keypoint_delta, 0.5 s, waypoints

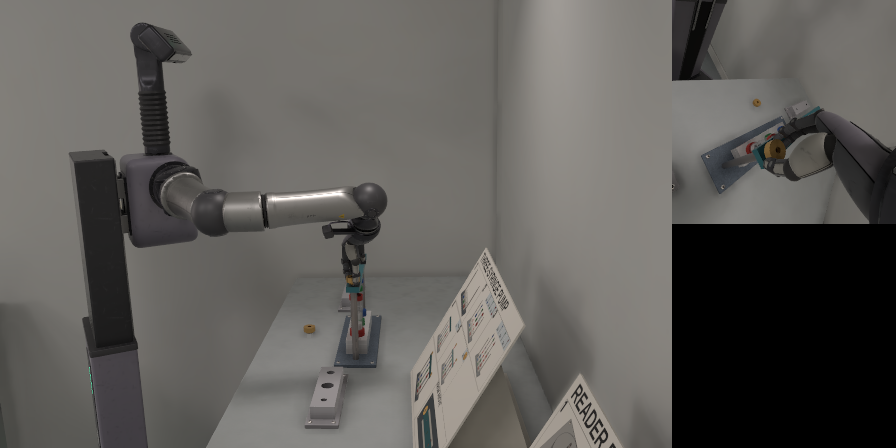R 19 412 1376, 0 100 0, -23 0 97, 23, tips 12 20 105, 20 56 106, 5 56 105, -8 34 56. Base. Camera 604, -1 21 98, 100 4 0

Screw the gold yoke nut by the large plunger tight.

R499500500469500525531500472t502515496i499493498m500494498r500500495 B500500500
